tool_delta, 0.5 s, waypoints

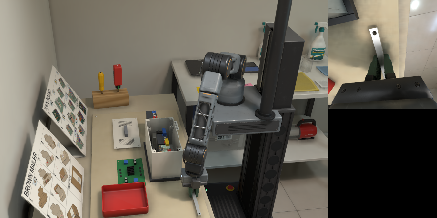R 134 1094 1169, 0 100 -1, 99 0 14, 12. Base. Camera 1920, 1 52 85, 100 -2 0

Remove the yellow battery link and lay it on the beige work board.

R500500498500500500516 B500500500
